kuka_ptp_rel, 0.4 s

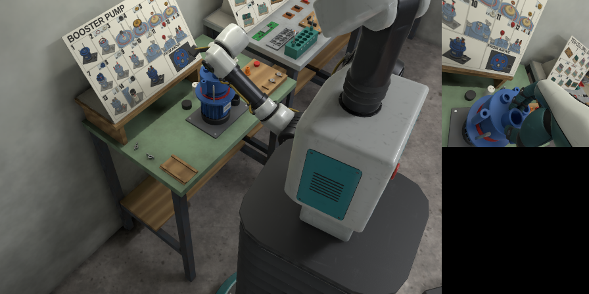R joints 18 7 110 -20 -97 35, 476 -335 1010, 2 -3 -100, 73 -68 3, 24, tips 15 28 124, 23 67 125, 7 68 125, -10 42 56, -22 42 51. Torso joints 430. Base. Camera -74 542 1898, 33 -54 -77, -86 -52 0

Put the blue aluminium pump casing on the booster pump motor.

PTP_REL {A1 3.88, A2 -0.29, A3 1.64, A4 -0.95, A5 -5.02, A6 -2.75}
GRIP(9.0)
